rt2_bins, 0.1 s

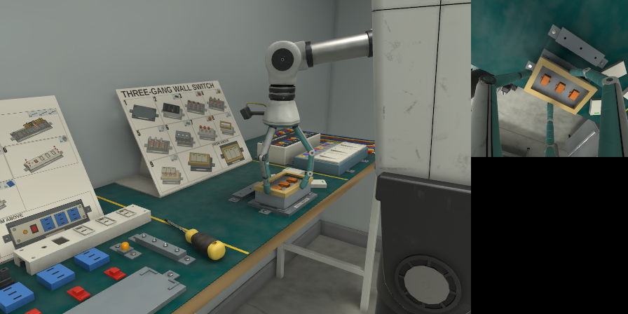R 391 -390 55, 0 0 -100, -1 -100 0, 93, tips 0 -48 199, 46 29 199, -47 29 199. Base. Camera -28 354 359, 57 -77 -27, -80 -59 1

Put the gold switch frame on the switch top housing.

0 128 127 126 128 128 128 142 128 128 128 128 128 128 128 128 128 128 128 128
